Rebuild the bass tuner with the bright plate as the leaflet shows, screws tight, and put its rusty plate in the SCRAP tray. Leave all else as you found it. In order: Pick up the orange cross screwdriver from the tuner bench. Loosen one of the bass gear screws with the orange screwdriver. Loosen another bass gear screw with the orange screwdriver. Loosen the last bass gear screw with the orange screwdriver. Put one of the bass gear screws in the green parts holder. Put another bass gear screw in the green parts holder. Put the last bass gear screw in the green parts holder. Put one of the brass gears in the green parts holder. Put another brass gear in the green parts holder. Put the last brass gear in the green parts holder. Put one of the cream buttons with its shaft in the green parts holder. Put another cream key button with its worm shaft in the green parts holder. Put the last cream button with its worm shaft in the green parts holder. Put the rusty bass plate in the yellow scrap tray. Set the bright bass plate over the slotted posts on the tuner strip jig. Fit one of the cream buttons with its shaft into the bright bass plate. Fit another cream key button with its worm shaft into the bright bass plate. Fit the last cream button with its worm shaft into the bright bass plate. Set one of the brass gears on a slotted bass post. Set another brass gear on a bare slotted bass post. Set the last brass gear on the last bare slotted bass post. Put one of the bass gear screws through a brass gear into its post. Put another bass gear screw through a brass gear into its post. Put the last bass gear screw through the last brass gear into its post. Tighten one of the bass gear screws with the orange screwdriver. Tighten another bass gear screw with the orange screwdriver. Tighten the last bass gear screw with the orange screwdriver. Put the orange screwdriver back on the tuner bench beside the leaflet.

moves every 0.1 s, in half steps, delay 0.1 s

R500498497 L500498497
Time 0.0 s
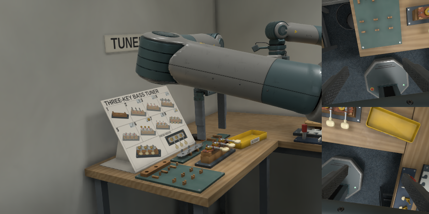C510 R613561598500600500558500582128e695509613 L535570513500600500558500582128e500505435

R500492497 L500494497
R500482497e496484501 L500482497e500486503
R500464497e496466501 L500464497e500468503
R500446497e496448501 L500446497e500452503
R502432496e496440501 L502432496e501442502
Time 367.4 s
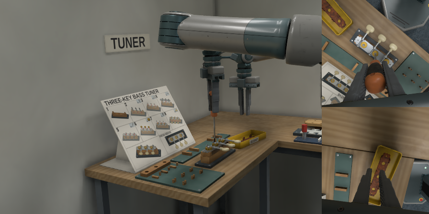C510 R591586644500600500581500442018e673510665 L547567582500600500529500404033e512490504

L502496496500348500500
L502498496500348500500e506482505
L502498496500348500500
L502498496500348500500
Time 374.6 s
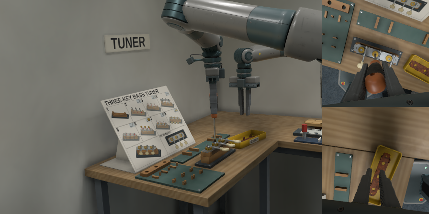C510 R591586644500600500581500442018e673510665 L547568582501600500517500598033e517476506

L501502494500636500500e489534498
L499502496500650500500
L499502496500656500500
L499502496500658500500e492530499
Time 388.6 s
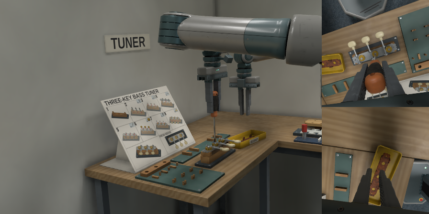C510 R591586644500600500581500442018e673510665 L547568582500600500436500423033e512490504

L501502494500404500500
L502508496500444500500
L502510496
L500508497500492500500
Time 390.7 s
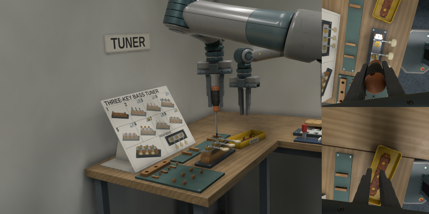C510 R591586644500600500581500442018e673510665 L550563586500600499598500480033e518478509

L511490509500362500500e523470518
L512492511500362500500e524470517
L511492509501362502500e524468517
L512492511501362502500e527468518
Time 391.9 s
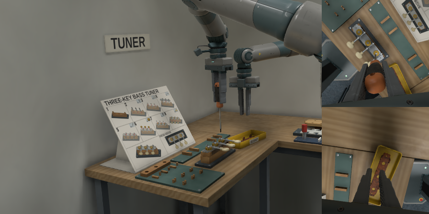C510 R591586644500600500581500442018e673510665 L555561592501600499452501588033e531461517

L503496500501454502500
L503496498
L500496497500492500500
hold
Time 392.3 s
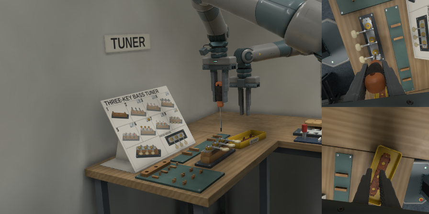C510 R591586644500600500581500442018e673510665 L555560593500600500426500567033e535457518

L500498497
hold
hold
hold
L502498496
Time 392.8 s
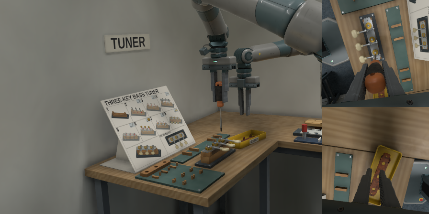C510 R591586644500600500581500442018e673510665 L555560593501600500425500566033e535457518

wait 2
L502506496500516500500
L502514496500534500500
L501524494500552500500
L499528496500558500500
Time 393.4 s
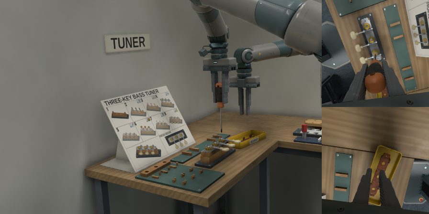C510 R591586644500600500581500442018e673510665 L556562593500600500433501574033e534458518

L500526497501548502500
L500522497501532502500
L502518496
L502516496500514500500
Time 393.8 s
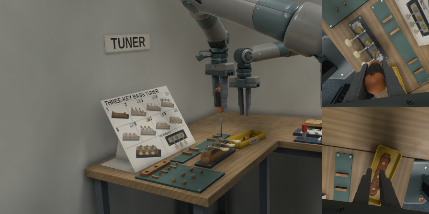C510 R591586644500600500581500442018e673510665 L555566593500600500453500588033e531463519

L502512496500550500500e491524504
L500506497500596500500e483534500
L501502494500634500500
L501502494499650498500e473552497
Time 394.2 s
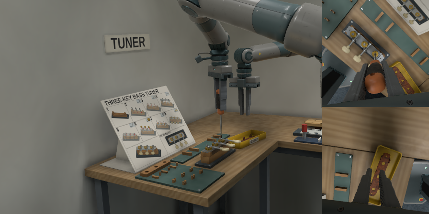C510 R591586644500600500581500442018e673510665 L556568593500600500483500599033e530466519

L499502496500656500500
L499502496500658500500e480548499
L499502496500658500500
L501502494498658501500e486542500
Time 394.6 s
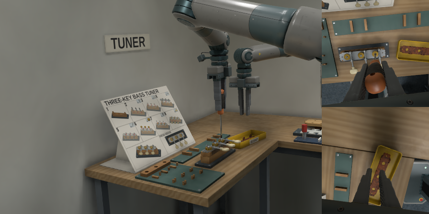C510 R591586644500600500581500442018e673510665 L555568593500600500564500577033e525473517

L500502497498658501500
L500502497500658500500e490538502
L499502496500656500500
L499502496500654500500
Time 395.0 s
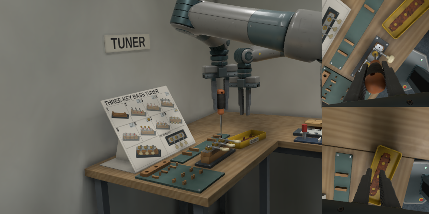C510 R591586644500600500581500442018e673510665 L555568593500600500600500500033e523479517

L499502496500652500500e491534501
L500502497500652500500
L500502497500652500500e495530503
L500502497500652500500
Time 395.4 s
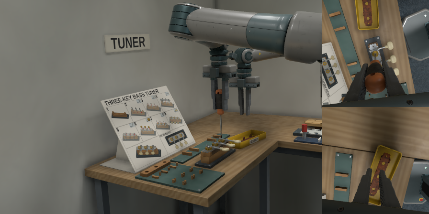C510 R591586644500600500581500442018e673510665 L555568593500600500566500425033e521484516

L500502497500650500500e498524504
L500502497500650500500
L500502497500650500500
L502502496500650500500e498526504
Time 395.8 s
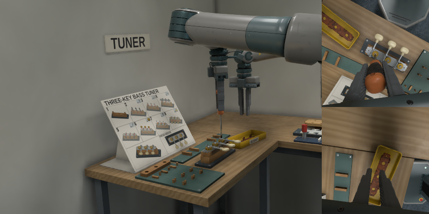C510 R591586644500600500581500442018e673510665 L555568593500600500488500401033e520488516

L503502498500652500500
L502502496500652500500e500518503
L502502496500652500500
L502502496500650500500
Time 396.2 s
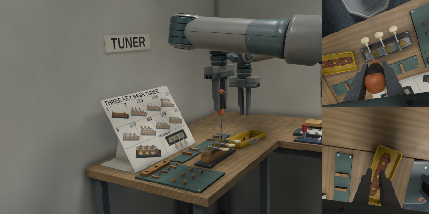C510 R591586644500600500581500442018e673510665 L555568593500600500418500442033e520491516

L502500496500634500500e501516504
L502494496500590500500
L500488497500530500500
L500488497500456500500
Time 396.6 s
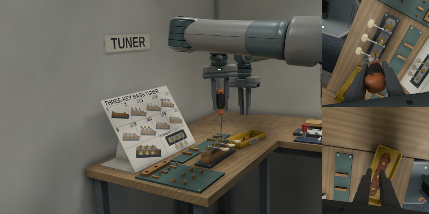C510 R591586644500600500581500442018e673510665 L555568593500600500400500506033e519493516

L500490497500398500500
L500494497500364500500e506484505
L500496497500352500500
L499496496500350500500
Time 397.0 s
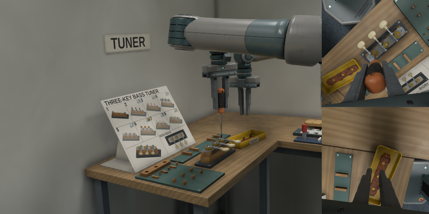C510 R591586644500600500581500442018e673510665 L555567593500600500411500455033e519492516

L501498494500350500500e506484505
L501498494500350500500
L501498494500348500500e508478504
L501498494500348500500
